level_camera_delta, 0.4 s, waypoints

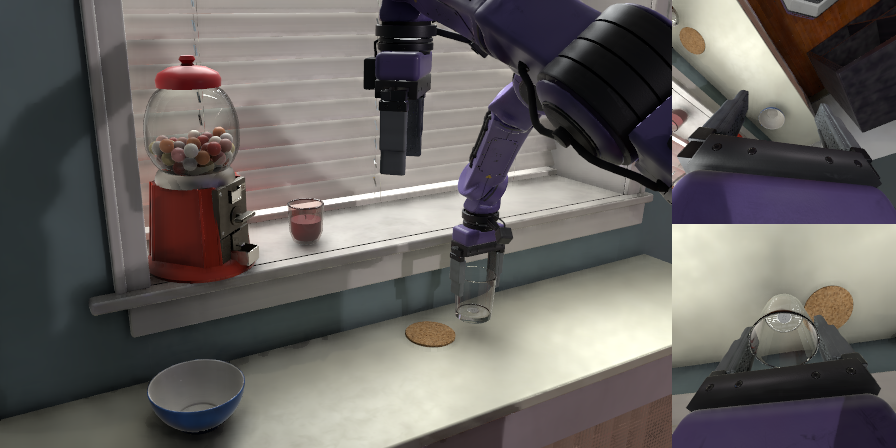R 276 522 1172, 0 100 0, -88 0 -47, 80. L 80 171 768, 0 100 0, -29 0 -96, 94. Camera 1273, 0 32 95, 100 0 0

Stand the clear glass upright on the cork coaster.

R420509481500500500493 L500500500
